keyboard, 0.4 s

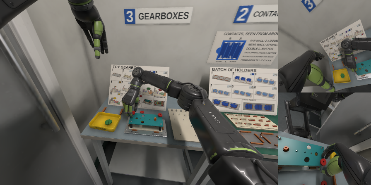R -35 385 445, 3 100 -1, -52 1 -86, 30, tips 15 24 125, 24 70 125, 6 69 125, -9 40 66, -21 39 59. L -139 55 396, 1 100 -1, 10 -1 -100, 96, tips 15 12 123, 21 -106 124, 4 -106 125, -13 -107 121, -28 -104 102. Base. Camera 446, 0 50 87, 100 0 0

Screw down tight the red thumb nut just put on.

R> w1 e1 x7 index 0 -5 0 middle 0 -6 0 L> a1
